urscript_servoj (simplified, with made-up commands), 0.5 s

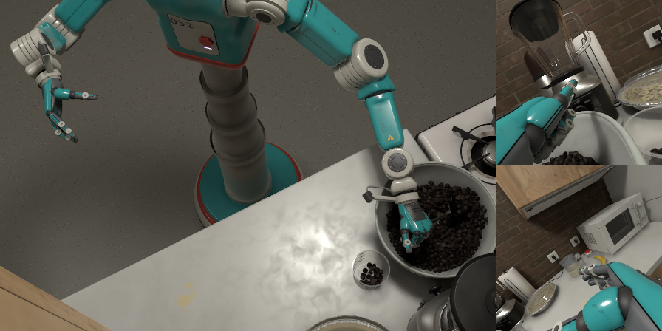R joints 26 41 0 127 -104 59 -99, 343 -91 1226, 8 99 -14, 99 -10 -11, 63, tips 10 -8 81, 14 69 82, 3 70 83, -8 70 80, -19 69 68. L joints -3 53 12 60 -49 2 132, 342 505 1000, 70 7 -71, -47 -70 -54, 0, tips 41 -64 52, 15 -29 38, 4 -30 37, -8 -28 31, -19 -29 31. Torso joints 490. Camera 714 423 2162, -36 -20 -91, -32 94 -9
right: servoj([0.4543, 0.7070, -0.0055, 2.2210, -1.8168, 1.0275, -1.7276])
right: rq_move(0)
right: set_thumb([0.010, -0.008, 0.081])
right: set_index([0.014, 0.069, 0.082])
right: set_middle([0.003, 0.070, 0.083])
right: set_ring([-0.008, 0.070, 0.080])
right: set_little([-0.019, 0.069, 0.068])
left: servoj([-0.0437, 0.9167, 0.2058, 1.0471, -0.8605, 0.0278, 2.2968])
left: rq_move(255)
left: set_thumb([0.041, -0.064, 0.052])
left: set_index([0.015, -0.029, 0.038])
left: set_middle([0.004, -0.030, 0.037])
left: set_ring([-0.008, -0.028, 0.031])
left: set_little([-0.019, -0.029, 0.031])
set_torso([0.490])

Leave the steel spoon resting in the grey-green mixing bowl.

left: servoj([-0.0266, 1.0502, -0.0686, 1.1783, -0.8351, -0.3360, 2.2078])
left: set_thumb([0.042, -0.064, 0.052])
left: set_index([0.015, -0.031, 0.036])
left: set_middle([0.004, -0.032, 0.035])
left: set_ring([-0.008, -0.029, 0.031])
